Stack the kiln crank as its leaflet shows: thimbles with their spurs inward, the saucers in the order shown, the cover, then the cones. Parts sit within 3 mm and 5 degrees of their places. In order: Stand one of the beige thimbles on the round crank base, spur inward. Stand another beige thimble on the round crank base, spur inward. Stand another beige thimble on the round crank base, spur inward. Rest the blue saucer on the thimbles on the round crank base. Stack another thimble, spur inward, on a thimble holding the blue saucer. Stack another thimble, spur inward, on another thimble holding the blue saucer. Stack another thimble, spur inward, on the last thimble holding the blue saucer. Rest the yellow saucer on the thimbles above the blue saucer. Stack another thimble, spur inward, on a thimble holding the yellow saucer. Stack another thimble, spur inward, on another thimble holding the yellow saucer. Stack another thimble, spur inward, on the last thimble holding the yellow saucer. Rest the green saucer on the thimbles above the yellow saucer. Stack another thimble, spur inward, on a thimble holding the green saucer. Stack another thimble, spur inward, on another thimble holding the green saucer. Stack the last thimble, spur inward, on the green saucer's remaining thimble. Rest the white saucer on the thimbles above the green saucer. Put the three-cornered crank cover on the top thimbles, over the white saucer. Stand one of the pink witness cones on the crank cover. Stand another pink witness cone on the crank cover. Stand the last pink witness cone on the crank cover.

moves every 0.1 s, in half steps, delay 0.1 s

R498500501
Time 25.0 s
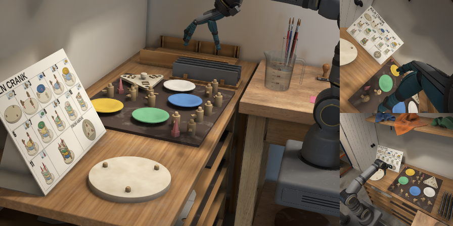C523 R531604628500600500404500529081t513490603i518589604m503590605e629570595

R499494503
R499480503e500482500
R499462503e500464500
R498446501e500450500
R498442501e498448501
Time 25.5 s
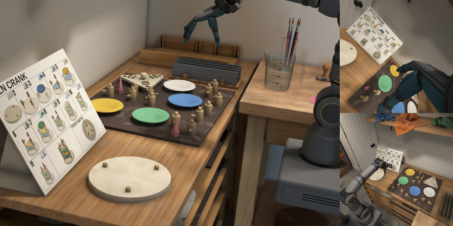C523 R531600629500600500404500529081t513490603i518589604m503590605e629568595

R500444500e500450500
R499456503e502450499
R499474503e502462499
hold
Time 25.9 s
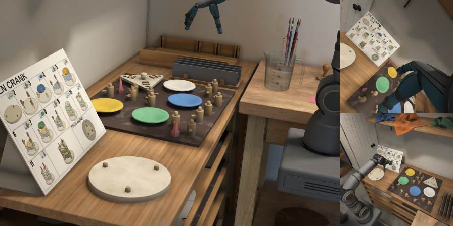C523 R532591628500600500404500529081t513490603i518589604m503590605e629559595

hold
hold
hold
hold
hold
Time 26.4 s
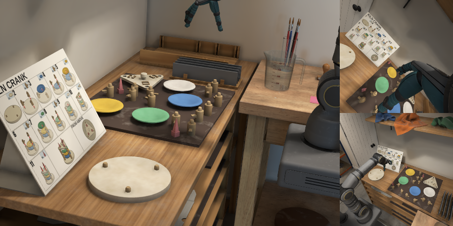C523 R531589629500600500404500529081t513490603i518589604m503590605e629556595

B506497500
B518491501
B533484501
B544478501
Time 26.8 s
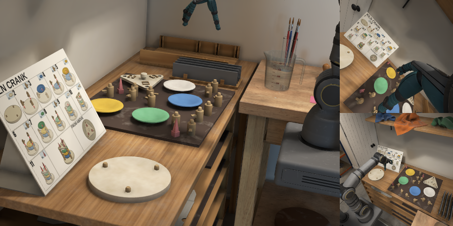C523 R528589631500600500404500529081t513490603i518589604m503590605e626556598

B551475501
B553474502
B551475502
B544478501
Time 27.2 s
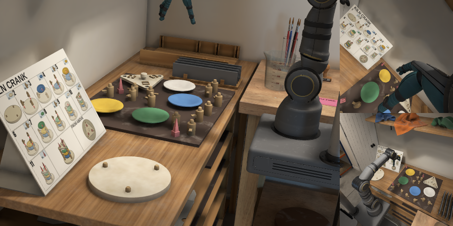C523 R510589648500600500404500529081t513490603i518589604m503590605e610556613

B534483501
B521489501
hold
hold
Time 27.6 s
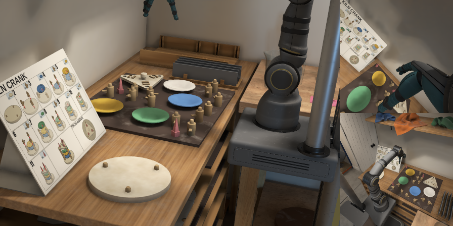C523 R499590658500600500404500528081t513490603i518589604m503590605e598556624

hold
hold
hold
R496528524500498500500t500504501i500496501m500496500
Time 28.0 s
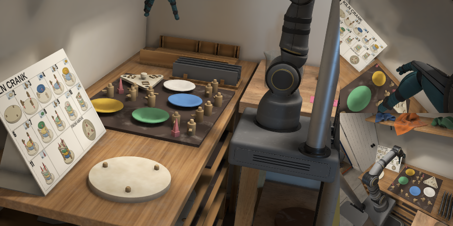C523 R500589657500600500404500528081t513490603i518589604m503590605e598556624

R494556544500494500500t500510501i500490501m500490500
R490582565500492500500t500511501i500488501m500488500
R488592573500490500500t500513500i500488500m500488500
R488598577500490500500t500511500i500489500m500488500
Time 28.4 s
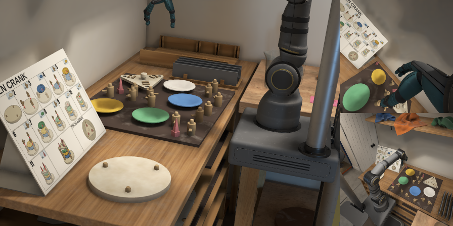C523 R499599664500600500403500525066t513500605i518578606m503579605e596556626

R489598579500490500500t500511500i500489500m500488500
R489598579500490500500t500505500i500498500m500498500
R488598577500490500500t501517498i500491499m500495499
R488600577501490502500t500503500i500497500m500497500
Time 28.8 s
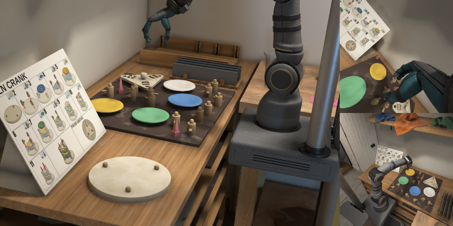C523 R497617678501600500402501519045t513511605i518568606m503569605e587557630

R488600577501490502500t500508499i500493499m500495499
R488600577501490502500t500496500i500501500m500498500
R488598577500490500500i500502500
R488598577500490500500
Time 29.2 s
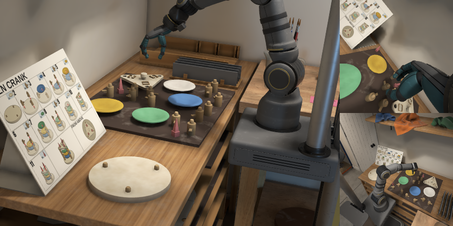C523 R495637693500600500401500511036t513516604i518564605m503565605e572562641

R490596576500490500500
R491594573501490502500
R491586566501490502500
R493564551501492502500
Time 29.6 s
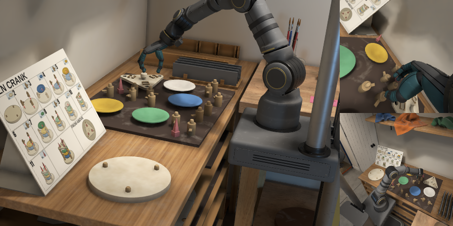C523 R493654706500600499400500505038t513514604i518565605m503565605e563572654

R496542533
R498520515
hold
hold
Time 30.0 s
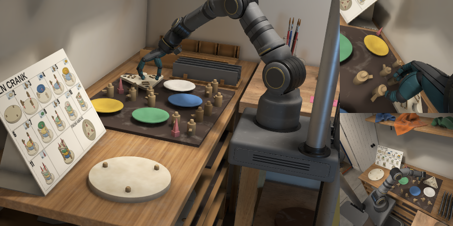C523 R492659711500600500400500503038t513514604i518565605m503565605e561576658

hold
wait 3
R503520501500496500500
R505542501502492499500
R505560501
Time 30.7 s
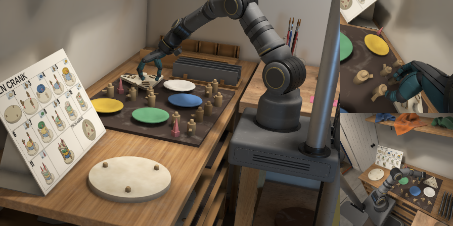C523 R493663711500600500400500501038t513514604i518565605m503565605e560578659

R503560501
R500546500
R500530500
R500514500
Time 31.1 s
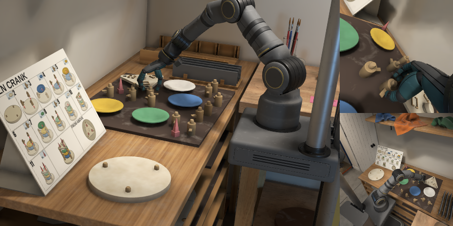C523 R493671711500600500400500500038t513514604i518565605m503565605e559581662

hold
hold
Rt500502500i500497500m500498500
Rt500508500i500492500m500492500
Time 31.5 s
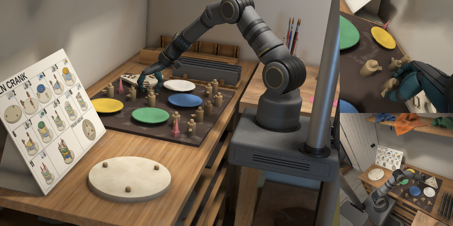C523 R493672711500600500400500500038t513514604i518565605m503565605e559582663

Rt500511500i500488500m500489500
Rt500511500i500488500m500489500
Rt500510500i500495500m500496500
Rt500501500i500497499m500501500
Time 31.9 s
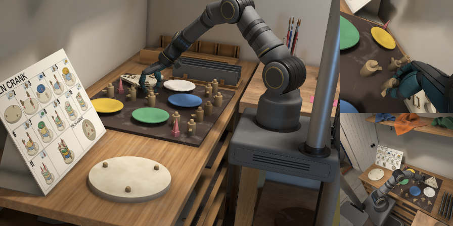C523 R493672711500600500400500500022t513521605i518556606m503555605e559581663

Rt500507498i499493498m500499499
Rt501513496i499489496m500496498
Rt501516495i499488496m500495498
Rt502517495i500487496m500494498
hold
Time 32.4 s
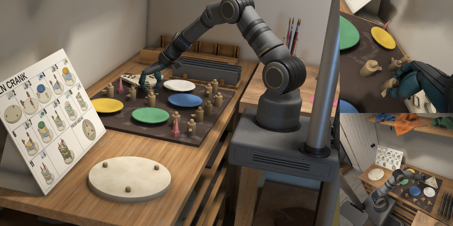C523 R493672711500600500400500500021t513521604i517555605m503554605e559581663

hold
R500474500
R499446498498500501500
R498418489498496501500
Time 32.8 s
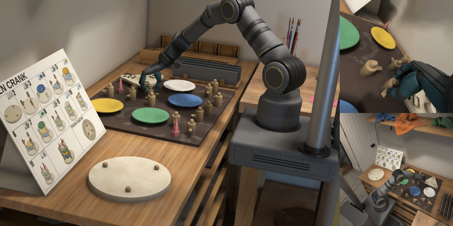C523 R493671711500600500400500500020t513521604i519555605m503554605e559581662

R497408476498492501500
R497424445500484500500
R499446417500474500500
R497470387500466500500
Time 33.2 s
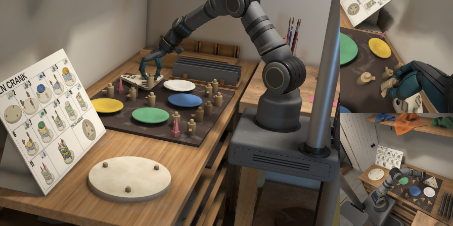C523 R493657707500600500400500496020t513521604i519555605m503554605e563574657

R495482377500460500500
R495490368499458498500
R496490367499458498500
R495490365499458498500
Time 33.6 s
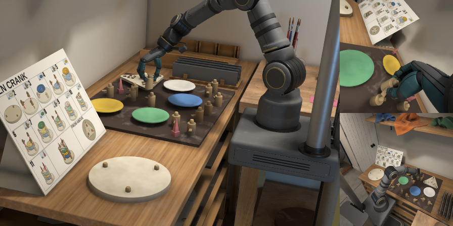C523 R492653686500600500404500473020t513521604i519555605m503554605e567568649

R496490367500458500500
R495490368498458501500
R496490367498458501500t502517495m501496499
R496490367499458498500
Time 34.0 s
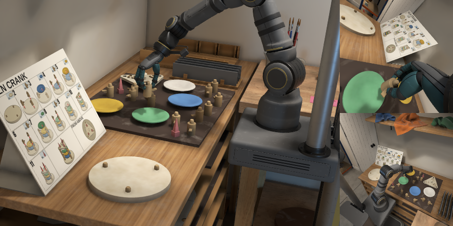C523 R492651662500600501414500449020t513521604i519555605m503554605e570564642

R496490367499458498500
R495490368499458498500
R496492369500458500500
R495492368500460500500
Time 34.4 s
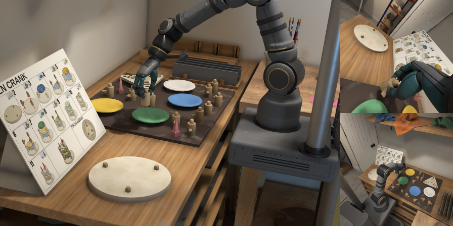C523 R491649638500600500430500429021t513522604i519555605m504554605e570562637

R495494368498460501500
R495498368498460501500
R495506368498460501500e470510474
R495510368500462500500
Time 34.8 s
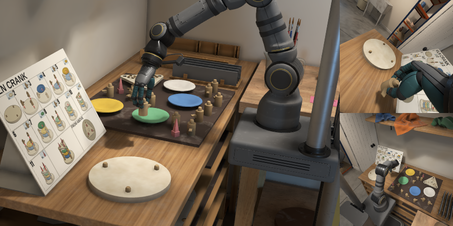C523 R490648614500600500449500414021t513522604i519555605m504554605e568562633

R495512368500462500500
R494512370500462500500
R494514370498462501500
R493514369498462501500
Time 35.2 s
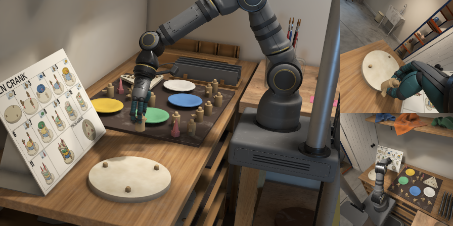C523 R489651590500600501472501404021t513522604i519555605m504554605e561565628

R495514368498462501500
R493512369500462500500
R494512370498464501500
R494512375498464501500
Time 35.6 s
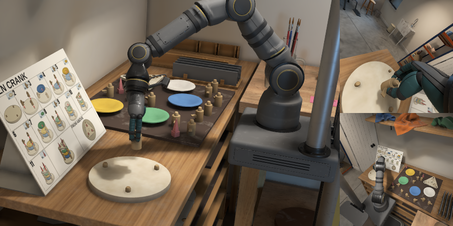C523 R488653563500600501498501400021t513522604i519555605m504554605e549575618

R495512384498468501500
R497510410498474501500
R497506441498482501500
R500502472
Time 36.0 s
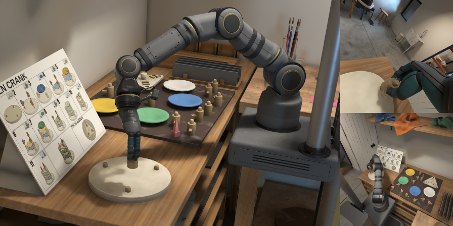C523 R487656545500600500515500401021t513522604i519555606m504554605e543584610

Rt503517495i498487496
hold
hold
hold
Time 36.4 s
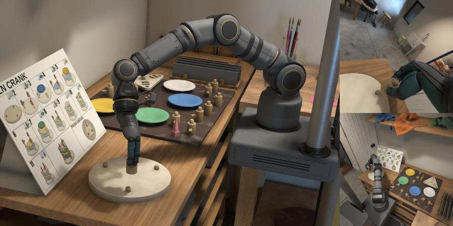C523 R487656541500600500520500402021t514522604i518555606m504554605e542587608

hold
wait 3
R499496503
hold
hold
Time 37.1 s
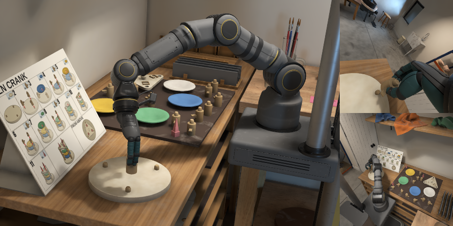C523 R487656542499600500519500402021t514522604i517556606m504554605e542587608

hold
R496508500
R489520497501498502500
R489536497
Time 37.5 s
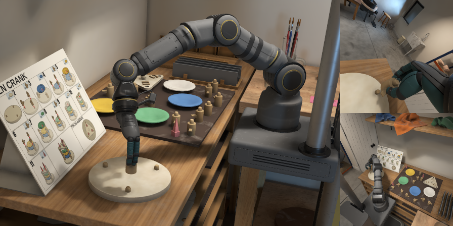C523 R486657541499600500520500402021t514522604i517556606m504554605e541588607

R493544500
R499546503
R500544504
R501538502t500517495
